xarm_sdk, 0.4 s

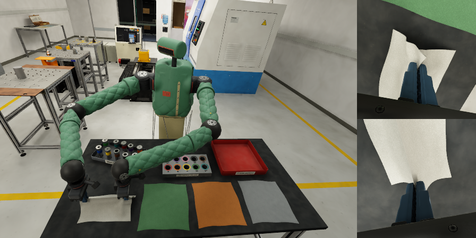R 932 -367 935, 0 0 -100, 99 14 0, 2. L 905 -174 933, 0 -1 -100, 99 14 0, 2. Base. Camera 1382 44 1747, -83 1 -56, -3 100 7
right.set_servo_cartesian([931.6, -367.0, 935.5, -179.9, -0.2, 97.9])
right.set_gripper_position(18)
left.set_servo_cartesian([904.6, -174.3, 933.0, -180.0, 0.3, 98.3])
left.set_gripper_position(17)
base.move(0.0, 0.0, 0.0)

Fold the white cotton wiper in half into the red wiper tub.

right.set_servo_cartesian([925.2, -357.5, 987.0, -179.9, -0.1, 97.6])
right.set_gripper_position(1)
left.set_servo_cartesian([901.0, -166.1, 982.9, -180.0, 0.0, 97.5])
left.set_gripper_position(0)
